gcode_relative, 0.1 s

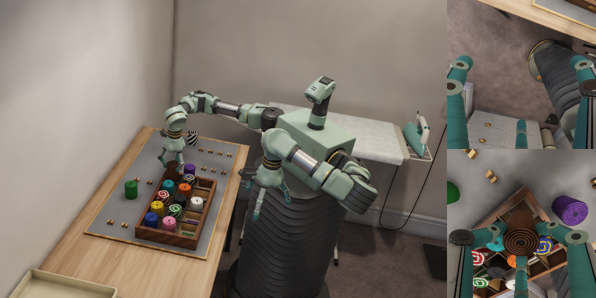R 441 -378 942, 0 0 -100, -90 43 0, 48, tips 0 -32 146, 27 16 146, -29 16 146. L 422 163 1127, 0 0 -100, 0 -100 0, 142, tips 0 82 147, 71 -41 147, -71 -41 147. Base. Camera 1242 890 2014, -54 -64 -54, -80 59 10

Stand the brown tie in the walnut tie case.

T1 G91 G1 X-0.1 Y-0.1 Z-7.6 A0.0 B0.0 C0.0 S33.6
